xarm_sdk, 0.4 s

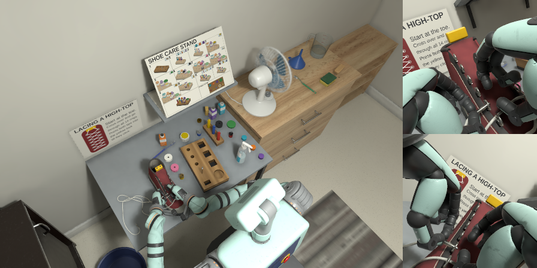R 510 92 104, 58 25 -77, 80 -2 60, 6, tips 15 26 91, 15 53 92, 5 36 62. L 516 120 92, 18 -53 -83, -94 14 -30, 0, tips 15 -31 91, 16 -44 92, 6 -37 56. Base. Camera -18 365 1505, 42 -36 -83, -62 -78 3
right.set_servo_cartesian([510.5, 92.4, 104.1, 142.4, -12.2, 98.1])
right.set_gripper_position(62)
right.move_thumb(14.9, 26.1, 90.7)
right.move_index(14.8, 53.1, 91.5)
right.move_middle(5.4, 36.1, 61.8)
left.set_servo_cartesian([516.3, 120.2, 91.8, -160.1, -28.3, -108.4])
left.set_gripper_position(0)
left.move_thumb(15.4, -31.3, 90.6)
left.move_index(15.8, -44.0, 91.7)
left.move_middle(5.7, -37.0, 56.4)
base.move(0.0, 0.0, 0.0)

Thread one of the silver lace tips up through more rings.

right.set_servo_cartesian([512.9, 94.6, 98.8, 145.4, -13.2, 96.9])
right.move_thumb(14.8, 25.9, 90.8)
right.move_index(14.9, 52.3, 91.4)
right.move_middle(5.4, 36.2, 61.9)
left.set_servo_cartesian([514.9, 112.3, 94.3, -160.0, -28.3, -108.5])
left.set_gripper_position(5)
left.move_thumb(16.0, -34.1, 89.5)
left.move_index(16.2, -41.5, 90.1)
left.move_middle(5.7, -37.1, 56.6)
